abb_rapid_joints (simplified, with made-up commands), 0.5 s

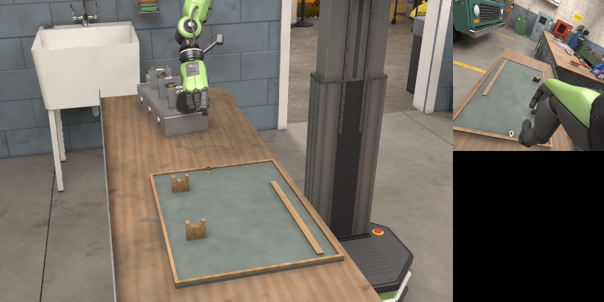R joints -55 94 65 25 111, 355 -627 1045, -2 18 -98, 97 -23 -6, 16, tips 17 24 106, 17 68 108, 6 44 74, -10 40 66. Torso joints 905. Base. Camera 1665 -862 1562, -88 19 -43, 22 98 -1
MoveAbsJ [-55.5,94.1,65.5,25.0,110.9], v10, fine, tool0;
g_MoveTo 16.4;
Set_thumb [16.9,24.4,106.5];
Set_index [17.2,67.6,107.5];
Set_middle [6.0,44.0,74.1];
Set_ring [-9.8,39.8,66.3];
Set_torso [904.8];
Set_base [0.0,0.0,0.0];

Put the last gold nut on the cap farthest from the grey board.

MoveAbsJ [-55.5,94.0,65.8,24.5,110.7], v80, fine, tool0;
g_MoveTo 15.1;
Set_thumb [16.8,24.9,106.4];
Set_index [17.1,66.9,107.7];
Set_middle [6.4,44.1,73.7];
Set_ring [-9.8,40.3,66.0];
Set_torso [869.0];
